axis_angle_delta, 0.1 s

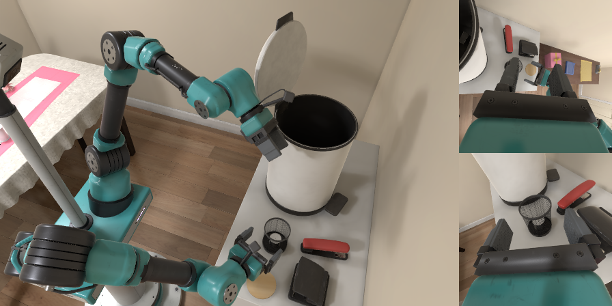R 683 -7 1073, 41 89 -21, 91 -43 -1, 94. L 671 117 1344, 71 -36 -61, -14 -91 38, 55. Camera 721 -451 1941, -20 64 -74, 96 29 -1

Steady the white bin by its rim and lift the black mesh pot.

right position: 0.1 0.1 -0.1; rotation: 0.44 -0.57 0.69 0.9
left position: 0.1 1.0 0.1; rotation: 0.93 -0.30 -0.19 8.0
